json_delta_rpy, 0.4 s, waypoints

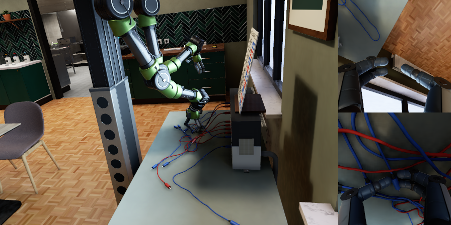R 295 143 0, -1 -14 -99, 87 -49 6, 11, tips 0 -14 128, 12 13 130, -12 15 131. L 316 540 272, 15 5 -99, -46 89 -2, 24, tips 0 21 130, 12 -20 130, -12 -20 130. Base. Camera 510 -1214 679, -24 90 -36, 97 21 -11

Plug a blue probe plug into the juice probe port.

{"right": {"position": {"x": -0.2, "y": -2.8, "z": -5.0}, "rotation": {"roll": -0.5, "pitch": 0.0, "yaw": -0.1}, "thumb": {"thumb_x": 0.0, "thumb_y": -3.5, "thumb_z": 2.0}, "index": {"index_x": 0.0, "index_y": -7.0, "index_z": 0.0}, "middle": {"middle_x": 0.0, "middle_y": 1.2, "middle_z": -0.2}}, "left": {"position": {"x": 0.7, "y": 0.0, "z": 0.1}, "rotation": {"roll": 0.1, "pitch": 0.0, "yaw": 0.0}, "thumb": {"thumb_x": 0.0, "thumb_y": 0.3, "thumb_z": 0.1}, "index": {"index_x": 0.0, "index_y": 0.7, "index_z": 0.0}, "middle": {"middle_x": 0.0, "middle_y": -0.2, "middle_z": 0.0}}, "base": {"forward": 0.1, "left": 0.0, "turn_left": 0.0}}
